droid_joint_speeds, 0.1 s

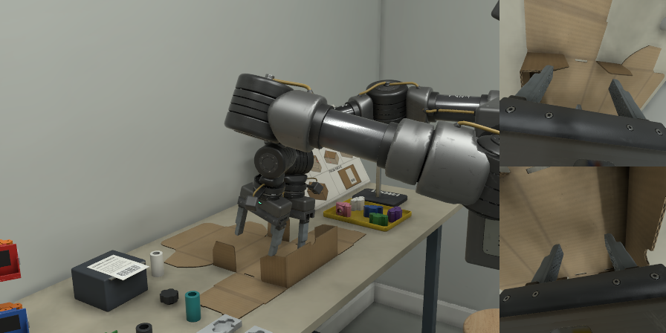R joints 93 -3 -104 61 -72 12 68, 594 14 49, 0 13 -99, -100 4 0, 66. L joints 105 17 -113 95 -66 -3 76, 602 134 101, 28 -1 -96, 96 -3 28, 88. Torso joints 675. Base. Camera -123 1111 607, 58 -77 -27, -80 -60 -3

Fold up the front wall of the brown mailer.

[0.45, 0.11, -0.16, 0.57, 0.13, 0.31, 0.49, 0.61, -0.02, -0.01, -0.01, -0.04, 0.01, 0.00, -0.02, 0.20, 0.004, 0.000, 0.000, 0.00]
